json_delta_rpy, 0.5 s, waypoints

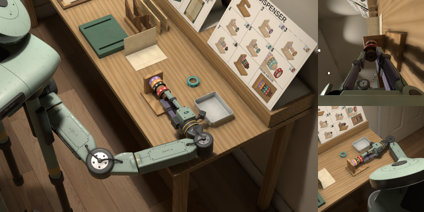R 529 -355 76, 41 91 0, -9 4 -100, 26. Base. Camera -532 -1113 1571, 52 39 -76, 59 -80 -1

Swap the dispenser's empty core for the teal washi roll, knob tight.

{"arm": {"position": {"x": -0.2, "y": 0.0, "z": -0.9}, "rotation": {"roll": -29.8, "pitch": -47.9, "yaw": 13.6}, "grip": 0.13}}
